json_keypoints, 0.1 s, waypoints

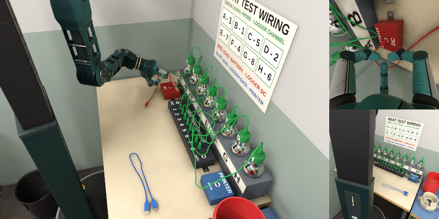R 465 154 111, 68 3 -73, -45 81 -38, 20, tips 0 -19 136, 16 9 136, -16 9 137. Base. Camera -55 -745 797, 39 65 -65, 86 -51 1
{"arm": {"points": [383.0, 150.2, 198.8, 473.8, 138.0, 118.8, 455.7, 170.5, 103.4], "thumb": [0.0, -18.7, 136.5], "index": [15.7, 9.1, 136.1], "middle": [-15.9, 9.2, 136.6]}, "base": [0.0, 0.0, 0.000]}

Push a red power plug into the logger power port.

{"arm": {"points": [345.5, 188.0, 209.7, 407.4, 158.7, 109.0, 381.1, 186.3, 93.2], "thumb": [0.0, -20.0, 136.6], "index": [15.6, 9.2, 136.0], "middle": [-15.7, 9.5, 136.7]}}
